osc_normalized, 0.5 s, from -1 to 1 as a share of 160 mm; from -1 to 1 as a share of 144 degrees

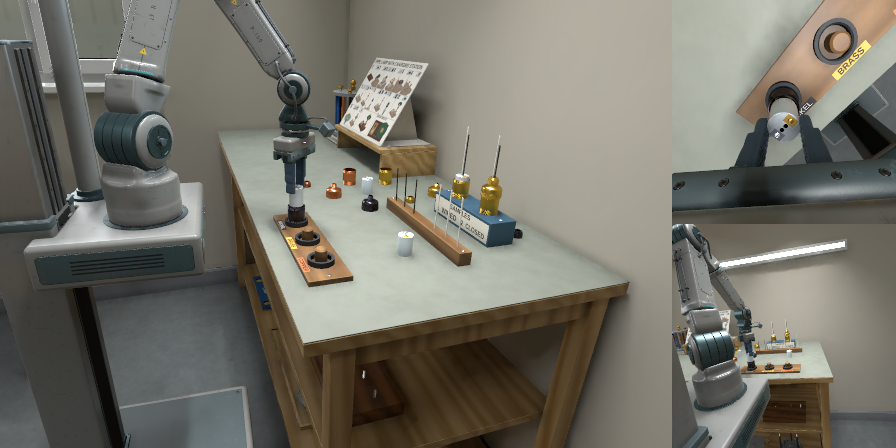R 386 51 108, 0 0 -100, -66 -75 0, 33. Base. Camera 215 -931 432, 25 89 -39, 97 -26 2

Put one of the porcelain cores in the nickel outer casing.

[0.002, 0.001, -0.071, 0.000, 0.000, 0.000, 0.59, 0.000, 0.000, 0.000]
